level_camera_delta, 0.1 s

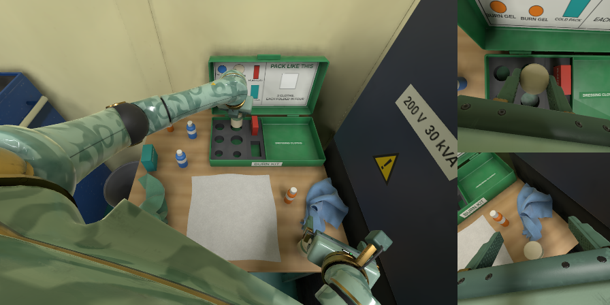R 247 505 128, 36 67 65, 87 0 -49, 110. L 31 544 571, 10 88 46, 98 0 -21, 43. Base. Head 29 54. Camera 663, 0 81 58, 100 0 0

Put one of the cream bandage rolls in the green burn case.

R500500500 L500504503501500500496 B500500500 E499500
